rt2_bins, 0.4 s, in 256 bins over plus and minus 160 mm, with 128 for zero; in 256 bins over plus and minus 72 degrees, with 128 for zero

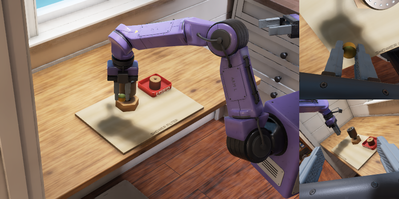R 446 -104 289, 35 93 -10, 89 -36 -26, 94. L 494 422 129, 0 0 -100, -42 -91 0, 23. Base. Camera -666 1014 1095, 69 -41 -60, -48 -88 5

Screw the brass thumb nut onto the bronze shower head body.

0 128 128 128 128 128 128 0 174 93 145 128 128 152 220 128 128 128
